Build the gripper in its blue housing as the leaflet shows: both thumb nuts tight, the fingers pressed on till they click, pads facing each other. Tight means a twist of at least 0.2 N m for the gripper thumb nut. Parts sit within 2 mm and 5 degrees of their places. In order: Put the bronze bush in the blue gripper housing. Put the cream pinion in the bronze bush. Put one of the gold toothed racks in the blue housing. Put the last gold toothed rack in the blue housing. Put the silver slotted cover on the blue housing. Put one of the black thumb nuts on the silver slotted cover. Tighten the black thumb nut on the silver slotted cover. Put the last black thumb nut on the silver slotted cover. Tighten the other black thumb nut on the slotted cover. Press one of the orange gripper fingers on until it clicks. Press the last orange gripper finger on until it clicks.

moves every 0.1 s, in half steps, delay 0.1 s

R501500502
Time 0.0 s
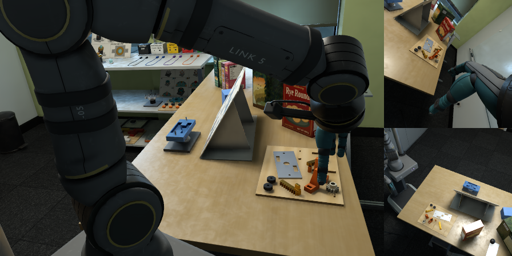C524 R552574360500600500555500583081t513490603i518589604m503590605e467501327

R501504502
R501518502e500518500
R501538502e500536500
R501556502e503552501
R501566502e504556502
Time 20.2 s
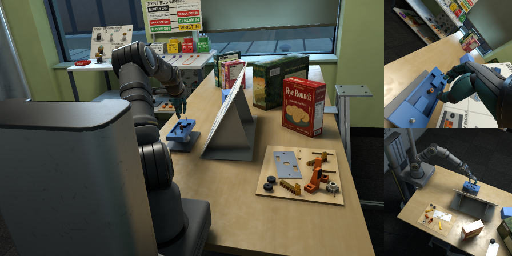C524 R479612533498600503528497596032t513517604i520562605m506562606e461540434

R610356457498506501500
R621364453498506501500
R625368451497506499500
R631376445499508498500
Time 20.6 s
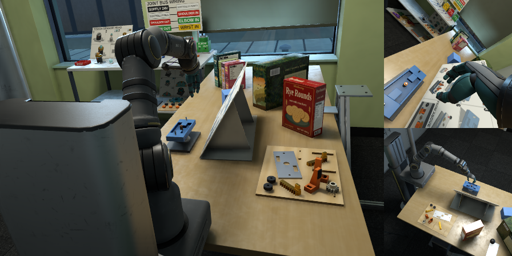C524 R495589526498600503531498595033t513517604i520562605m506562606e467532426

R635388437499510498500
R644412425499510498500
R648436413498510501500
R652460403498510501500
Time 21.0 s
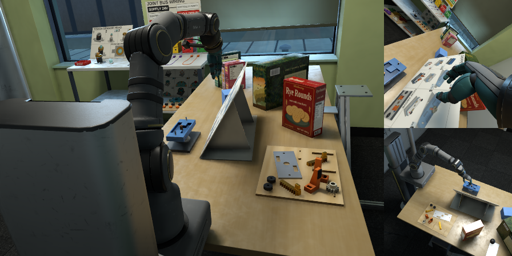C524 R517572516499600503535498594033t513517604i520562605m506562606e474529421

R652482396497510499500
R648504389499510498500
R643526385499510498500
R634548382499510498500
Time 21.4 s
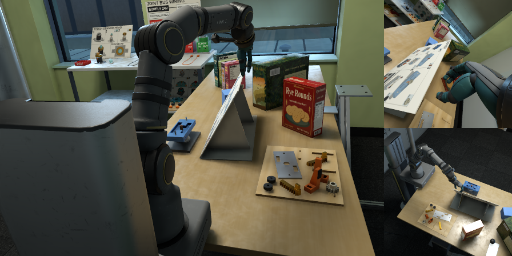C524 R541569500499600502540498592033t513517604i520562605m506562606e481527416

R625566380497510499500
R615582379497510499500
R610592378497510499500
R603596377500510500500
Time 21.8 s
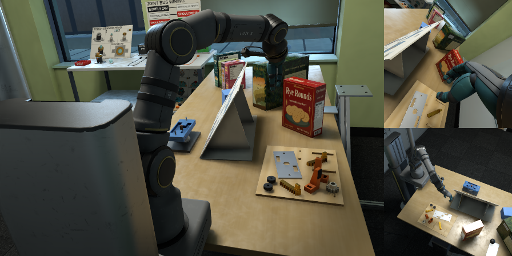C524 R560580481499600501545499589033t513517604i520562605m506562606e487527411

R596600374500510500500
R588604372499510498500e549518491
R582608371497510499500
R577610370497510499500
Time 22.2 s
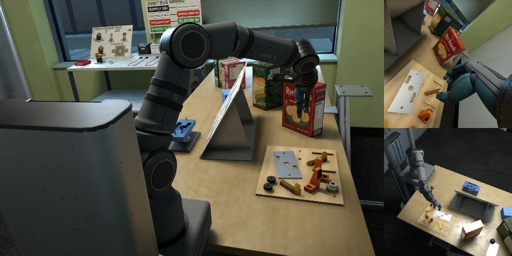C524 R575596461500600501550499587033t513517604i520562605m506562606e494529409

R572612370497510499500
R564616383499508498500
R554622401499506498500
R536618433
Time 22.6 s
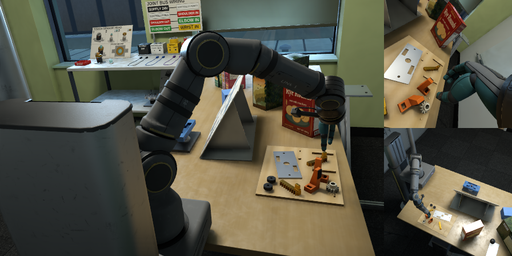C524 R587614441500600500554500584033t513517604i520562605m506562606e503534407

R521608461
R508582483500502500500
R503558493
hold
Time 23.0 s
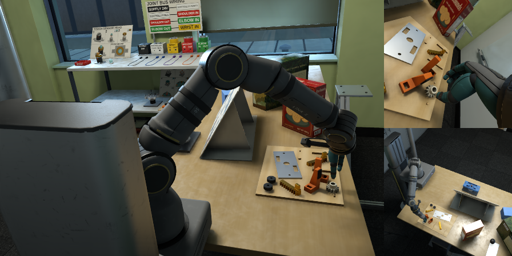C524 R590630434500600500555500584033t513517604i520562605m506562606e512540405

R500514500
hold
hold
hold
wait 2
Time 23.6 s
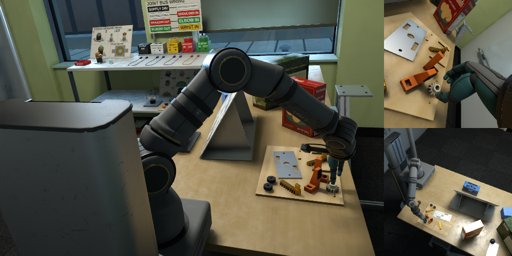C524 R590633434500600500555500583033t513517604i520562605m506562606e514542405

hold
hold
R499498503
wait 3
R499508503
R499518503
R499530503
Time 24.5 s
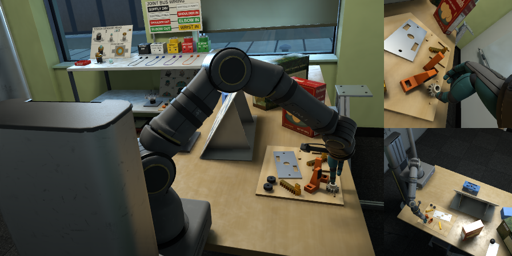C524 R590633434500600500555500583033t513517604i520562605m506562606e514542405

R501538502
R501534502
R501526502
hold
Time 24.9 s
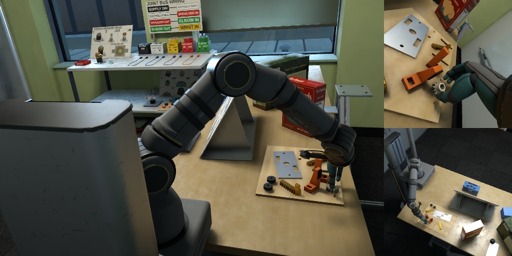C524 R590638435500600500555500583033t513517604i520562605m506562606e516544405

hold
R500502500
hold
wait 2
Rt500505500i500495500m500494500
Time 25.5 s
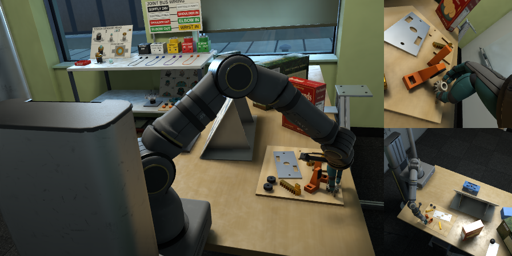C524 R591640435500600500555500583033t513517604i520562605m506562606e517545405

hold
Rt500505500i500495500m500494500
Rt500504500i500495500m500494500
Rt500504500i500495500m500494500
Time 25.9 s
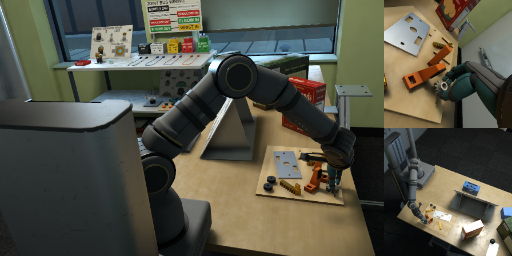C524 R591640435500600500555500583022t513521604i520557605m506556606e517545405

Rt499504500i500494500m500494499
Rt499504500i500494500m500493499
Rt500502499i500499499m500498499
Rt500506498i499498499m499497498
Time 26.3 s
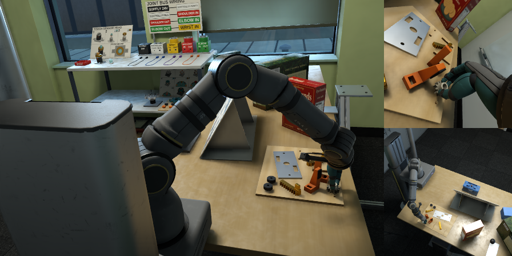C524 R591640435500600500555500583014t513524605i520550605m506550606e517545405

Rt501507498
Rt500504499i499500500m500498499
Ri500499499
Rt500504499i500498499m500497499
